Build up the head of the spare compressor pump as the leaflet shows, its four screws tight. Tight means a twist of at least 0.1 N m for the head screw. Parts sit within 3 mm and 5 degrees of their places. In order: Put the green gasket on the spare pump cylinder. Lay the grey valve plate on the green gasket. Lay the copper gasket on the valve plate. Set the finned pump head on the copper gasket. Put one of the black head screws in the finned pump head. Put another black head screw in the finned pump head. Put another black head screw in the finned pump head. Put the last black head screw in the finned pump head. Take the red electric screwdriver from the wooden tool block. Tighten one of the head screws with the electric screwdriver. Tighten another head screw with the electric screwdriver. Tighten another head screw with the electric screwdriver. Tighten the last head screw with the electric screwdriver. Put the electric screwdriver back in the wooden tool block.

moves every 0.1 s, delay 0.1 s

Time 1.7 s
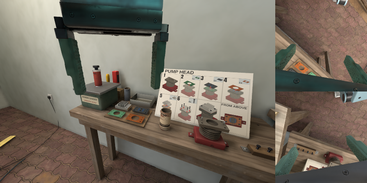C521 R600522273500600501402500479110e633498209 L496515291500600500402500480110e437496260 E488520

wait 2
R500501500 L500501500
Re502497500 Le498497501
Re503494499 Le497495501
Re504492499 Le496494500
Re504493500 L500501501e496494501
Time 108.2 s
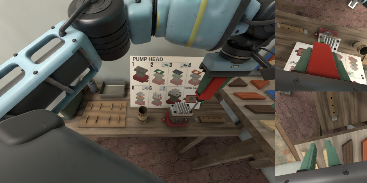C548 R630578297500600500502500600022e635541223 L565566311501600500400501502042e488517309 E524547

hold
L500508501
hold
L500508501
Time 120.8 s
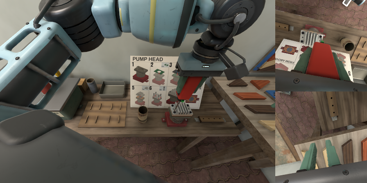C548 R630578297500600500502500600022e635541223 L546566311499600501400499502042e471516319 E524547

hold
hold
hold
hold
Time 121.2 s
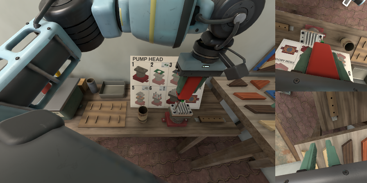C548 R630578297500600500502500600022e635541223 L546566311499600501400499502042e471516319 E524547

hold
L500509500
hold
hold
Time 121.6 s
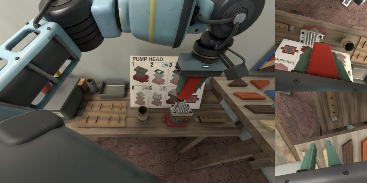C548 R630578297500600500502500600022e635541223 L546566311499600501400499502042e471516319 E524547

L501508500
hold
hold
L501509501
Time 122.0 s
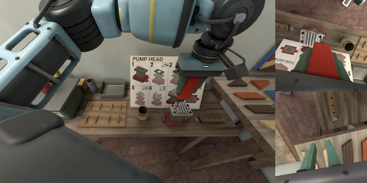C548 R630578297500600500502500600022e635541223 L546566311499600501400499502042e471516319 E524547

hold
hold
L501509500
hold
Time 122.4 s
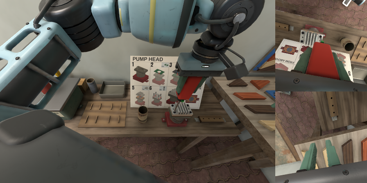C548 R630578297500600500502500600022e635541223 L546566311499600501400499502042e471516319 E524547

hold
hold
hold
hold
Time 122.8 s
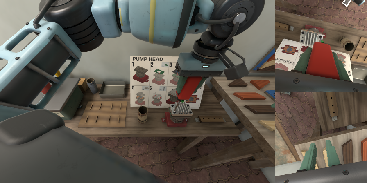C548 R630578297500600500502500600022e635541223 L546566311499600501400499502042e471516319 E524547

hold
hold
hold
L501508500
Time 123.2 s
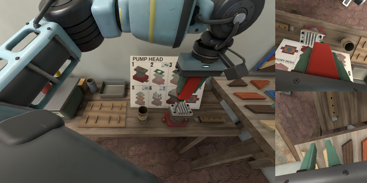C548 R630578297500600500502500600022e635541223 L546566311499600501400499502042e471516319 E524547

hold
hold
hold
hold
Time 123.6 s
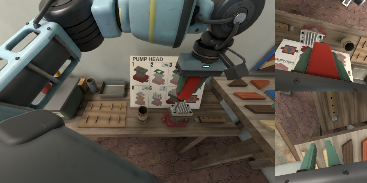C548 R630578297500600500502500600022e635541223 L546566311499600501400499502042e471516319 E524547

L501509500
hold
hold
hold
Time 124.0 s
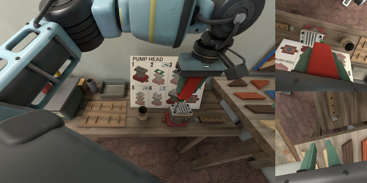C548 R630578297500600500502500600022e635541223 L546566311499600501400499502042e471516319 E524547

hold
hold
hold
hold
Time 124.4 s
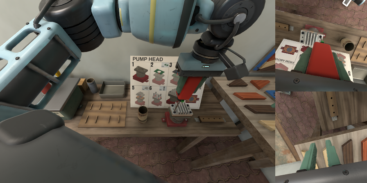C548 R630578297500600500502500600022e635541223 L546566311499600501400499502042e471516319 E524547

hold
L501508500
hold
hold
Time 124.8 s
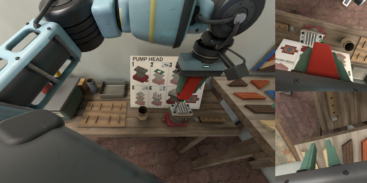C548 R630578297500600500502500600022e635541223 L546566311499600501400499502042e471516319 E524547

hold
hold
L501509500
hold
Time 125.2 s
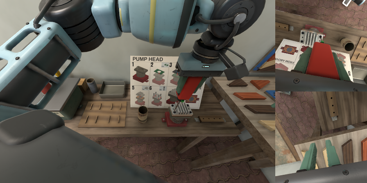C548 R630578297500600500502500600022e635541223 L546566311499600501400499502042e471516319 E524547

hold
hold
hold
hold
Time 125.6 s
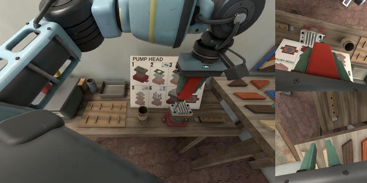C548 R630578297500600500502500600022e635541223 L546566311499600501400499502042e471516319 E524547

hold
hold
hold
hold
